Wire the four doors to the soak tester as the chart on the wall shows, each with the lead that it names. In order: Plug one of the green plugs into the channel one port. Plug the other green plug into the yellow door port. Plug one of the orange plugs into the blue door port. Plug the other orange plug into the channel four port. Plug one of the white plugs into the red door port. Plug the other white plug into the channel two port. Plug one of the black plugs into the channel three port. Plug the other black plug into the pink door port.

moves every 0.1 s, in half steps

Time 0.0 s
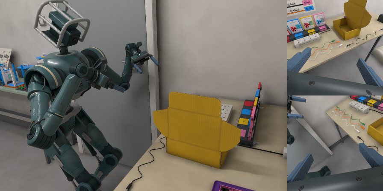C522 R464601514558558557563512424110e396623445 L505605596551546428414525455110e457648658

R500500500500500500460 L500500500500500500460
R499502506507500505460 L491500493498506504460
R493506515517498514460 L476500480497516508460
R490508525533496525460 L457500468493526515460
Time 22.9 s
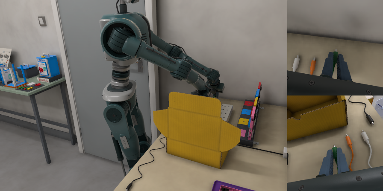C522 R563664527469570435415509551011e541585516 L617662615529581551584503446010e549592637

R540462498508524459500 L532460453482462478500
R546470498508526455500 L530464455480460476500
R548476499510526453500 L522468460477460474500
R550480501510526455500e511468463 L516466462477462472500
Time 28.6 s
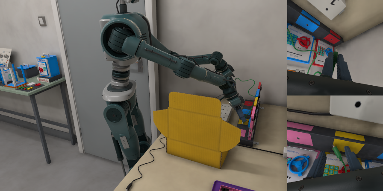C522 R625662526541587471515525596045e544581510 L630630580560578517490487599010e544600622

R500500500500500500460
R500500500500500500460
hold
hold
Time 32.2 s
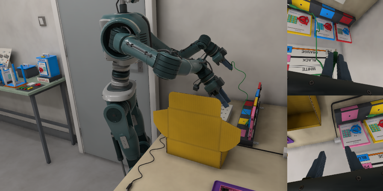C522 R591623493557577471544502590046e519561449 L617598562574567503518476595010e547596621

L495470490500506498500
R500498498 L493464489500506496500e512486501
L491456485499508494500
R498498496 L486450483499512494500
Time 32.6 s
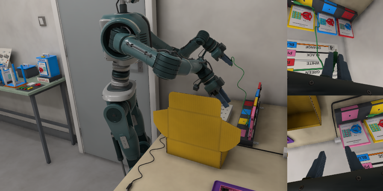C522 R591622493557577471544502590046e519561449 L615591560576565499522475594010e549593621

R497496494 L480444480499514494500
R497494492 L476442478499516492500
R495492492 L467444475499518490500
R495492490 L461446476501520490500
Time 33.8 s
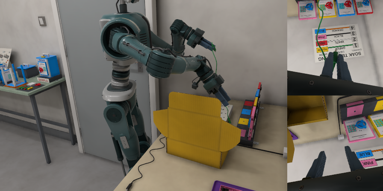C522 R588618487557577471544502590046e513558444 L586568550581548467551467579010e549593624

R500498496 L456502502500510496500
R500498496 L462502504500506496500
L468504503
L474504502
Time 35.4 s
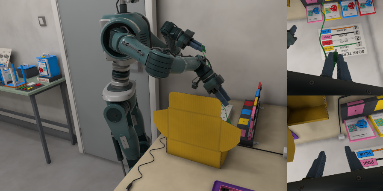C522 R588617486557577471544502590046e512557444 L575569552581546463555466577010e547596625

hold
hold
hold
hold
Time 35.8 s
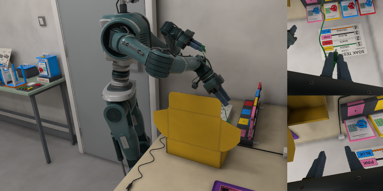C522 R588617486557577471544502590046e512557444 L575569552581546463555466577010e547596625

hold
hold
hold
hold
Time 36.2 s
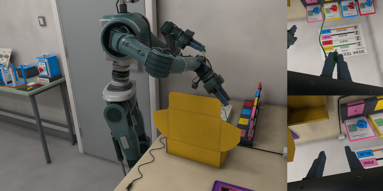C522 R588617486557577471544502590046e512557444 L575569552581546463555466577010e547596625

hold
hold
hold
hold
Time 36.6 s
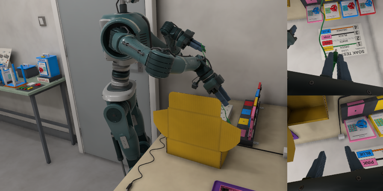C522 R588617486557577471544502590046e512557444 L575569552581546463555466577010e547596625

hold
hold
hold
hold
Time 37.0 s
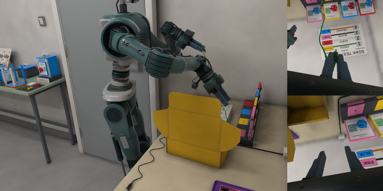C522 R588617486557577471544502590046e512557444 L575569552581546463554466577010e547596625

hold
hold
hold
hold
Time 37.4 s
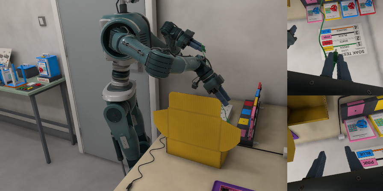C522 R588617486557577471544502590046e512557444 L575569552581546463555466577010e547596625

hold
hold
hold
hold
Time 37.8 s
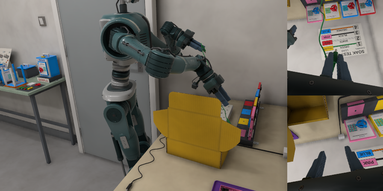C522 R588617486557577471544502590046e512557444 L575569552581546463555466577010e547596625

hold
hold
hold
hold
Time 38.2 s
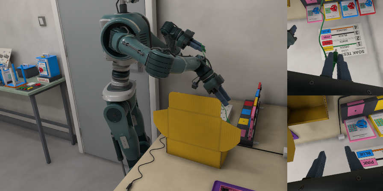C522 R588617486557577471544502590046e512557444 L575569552581546463555466577010e547596625

hold
hold
hold
hold
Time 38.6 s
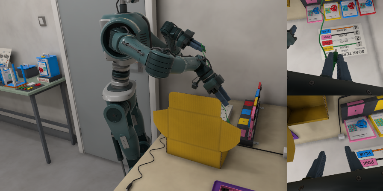C522 R588617486557577471544502590046e512557444 L575569552581546463555466577010e547596625

L495498492500502500500
L491494485
L488488477502504500500
L485486473502506498500
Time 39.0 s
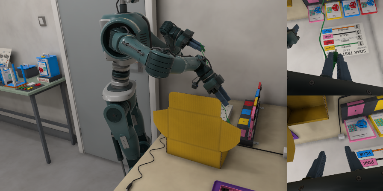C522 R588617486557577471544502590046e512557444 L573568549580546462556466576010e548595622

L483484467500508498500
L478482462500510498500
L478480460500510498500
L478480462500508498500
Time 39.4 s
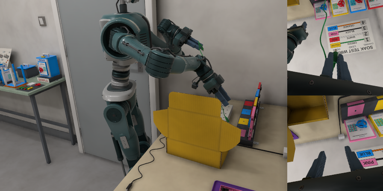C522 R588617486557577471544502590046e512557444 L569564542578545457560465572010e549592615

L481482466500508500500
L483484469500508500500
L487486473500506500500
L488490479500504498500
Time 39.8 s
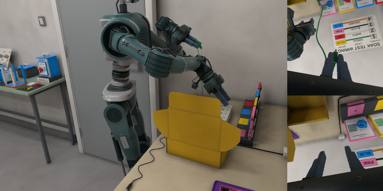C522 R588617486557577471544502590046e512557444 L565561535576544453563464569010e550590608

L491492485500504498500
L493494489
L497496494500502500500
hold
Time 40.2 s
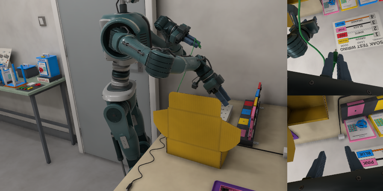C522 R588617486557577471544502590046e512557444 L564560533576544452564464568010e550589606

hold
L500500500
hold
hold
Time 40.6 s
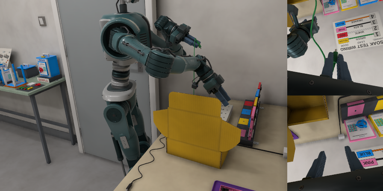C522 R588617486557577471544502590046e512557444 L564560533576544451564464567010e550589606

hold
hold
hold
hold
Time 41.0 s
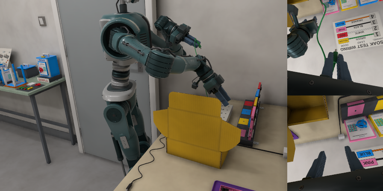C522 R588617486557577471544502590046e512557444 L564560533576544451564464567010e550589606

hold
hold
hold
hold
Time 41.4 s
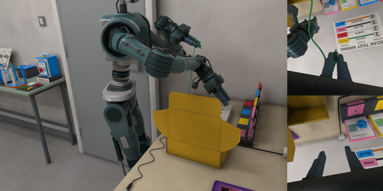C522 R588617486557577471544502590046e512557444 L564560533576544451564464567010e550589606

hold
hold
hold
hold
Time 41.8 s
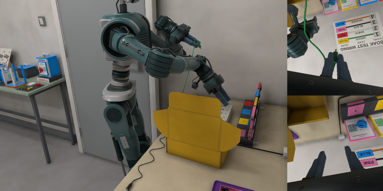C522 R588617486557577471544502590046e512557444 L564560533576544451564464567010e550589606

hold
hold
hold
hold
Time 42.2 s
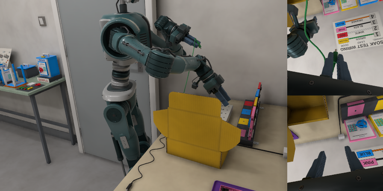C522 R588617486557577471544502590046e512557444 L564560533576544451564464567010e550589606

hold
hold
hold
hold
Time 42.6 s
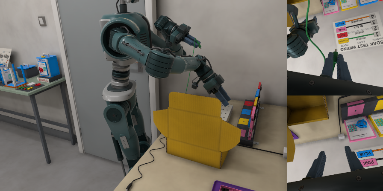C522 R588617486557577471544502590046e512557444 L564560533576544451564464567010e550589606

hold
hold
hold
hold
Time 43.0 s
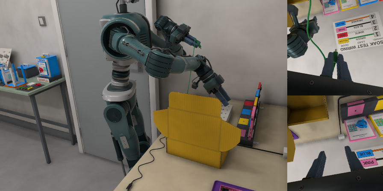C522 R588617486557577471544502590046e512557444 L564560533576544451564464567010e550589606

hold
hold
hold
hold
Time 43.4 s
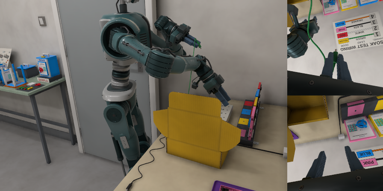C522 R588617486557577471544502590046e512557444 L564560533576544451564464567010e550589606

hold
hold
hold
hold
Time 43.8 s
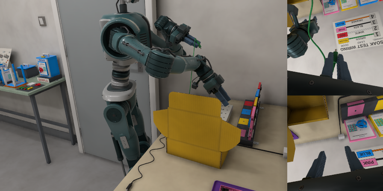C522 R588617486557577471544502590046e512557444 L564560533576544451564464567010e550589606

hold
hold
hold
hold
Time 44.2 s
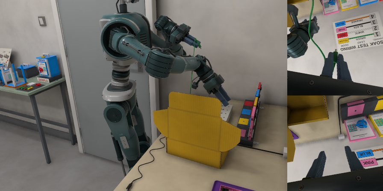C522 R588617486557577471544502590046e512557444 L564560533576544451564464567010e550589606

hold
hold
hold
hold
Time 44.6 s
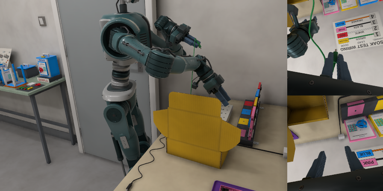C522 R588617486557577471544502590046e512557444 L564560533576544451564464567010e550589606

hold
hold
hold
hold
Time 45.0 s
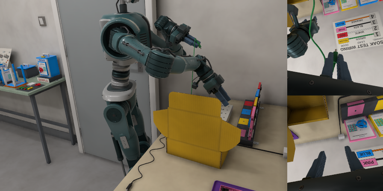C522 R588617486557577471544502590046e512557444 L564560533576544451564464567010e550589606

hold
hold
hold
hold
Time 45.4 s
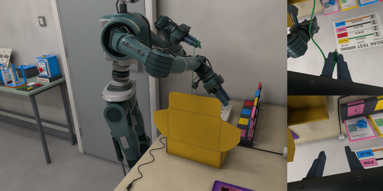C522 R588617486557577471544502590046e512557444 L564560533576544451564464567010e550589606

hold
hold
hold
hold
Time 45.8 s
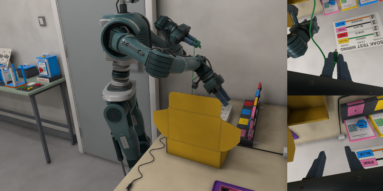C522 R588617486557577471544502590046e512557444 L564560533576544451564464567010e550589606

hold
hold
hold
hold
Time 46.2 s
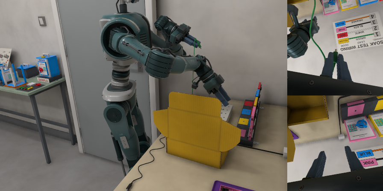C522 R588617486557577471544502590046e512557444 L564560533576544451564464567010e550589606

hold
hold
hold
hold
hold
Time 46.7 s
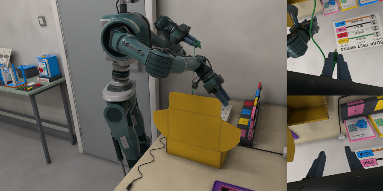C522 R588617486557577471544502590046e512557444 L564560533576544451564464567010e550589606

hold
hold
hold
hold
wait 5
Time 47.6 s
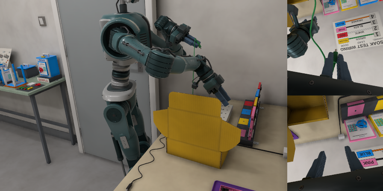C522 R588617486557577471544502590046e512557444 L564560533576544451564464567010e550589606

hold
hold
hold
hold
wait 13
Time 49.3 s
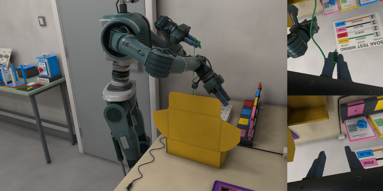C522 R588617486557577471544502590046e512557444 L564560533576544451564464567010e550589606

hold
L507502493502500500500e506494501
L513506487504500502500
L517508486506502503500
L515510489508504503500
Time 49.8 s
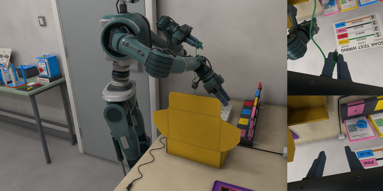C522 R588617486557577471544502590046e512558444 L566561531575546452565463566010e550588605

L513510493510506503500
L510512495512506503500
L510512499515506505500
L508514501515506505500
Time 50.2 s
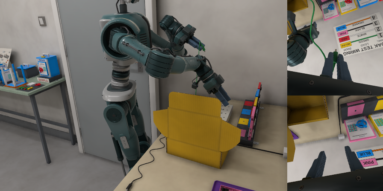C522 R588617486557577471544502590046e512557444 L568563530572552454568458560010e551586605

L508514503516506504500
L509516505518506504500
L509518509521508506500
L509522511525508508500
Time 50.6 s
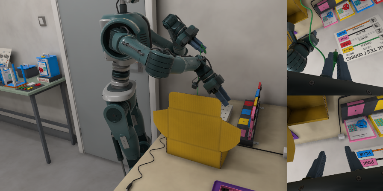C522 R588617486557577471544502590046e512557444 L570566531568560458572453551010e552585606

L511526515527510507500
L512528519531512509500
L514532525533512509500e523470526
L515534529537514511500e534450537
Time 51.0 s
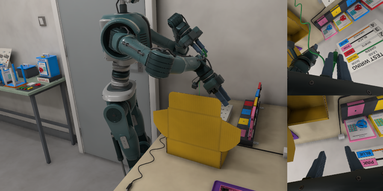C522 R588617486557577471544502590046e512557444 L573572534562572467578448534010e555581608

L515540535539514510500e534444543
L518542538541516512500e528446540
L518546542541516512500e524444540
L519546546541516512500e522440538
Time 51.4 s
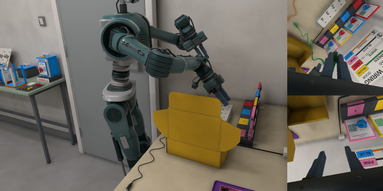C522 R588617486557577471544502590046e512557444 L577582542553583484585448509010e561569617

L519548550541516512500e517442535
L521550550541516512500e513446527
L523554554541514512500e510446523
L524558558541514512500e508450521
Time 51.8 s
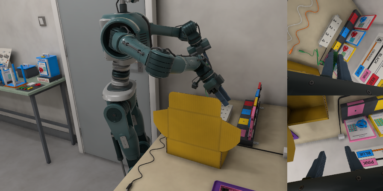C522 R588617486557577471544502590046e512557444 L581593552546589506588455484010e564558623

L524562562541516512500e506448518
L526564564541516512500e505442508
L529568568539514510500e502458504
L529570568539514510500
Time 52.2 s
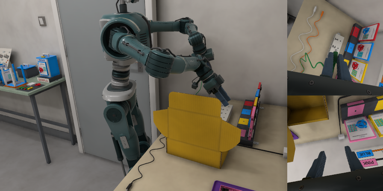C522 R588617486557577471544502590046e512557444 L587607566541587528588470463010e565548626

L527570568535514511500
L525572568533512509500
L527570568529510507500
L527570568527510507500
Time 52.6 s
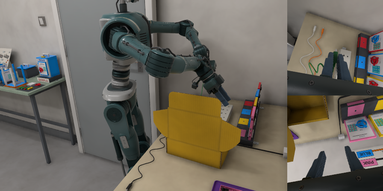C522 R588617486557577471544502590046e512557444 L593621580539581545586486451010e565552627

L529570568523508506500
L526572566520508504500
L526572564516506504500
L524572564514506503500
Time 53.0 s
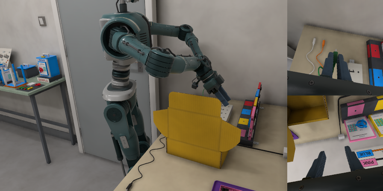C522 R588617486557577471544502590046e512557444 L599636594538574555583498445010e564560629

L524572564510504503500
L524572562508504501500
L523568556
L521564550
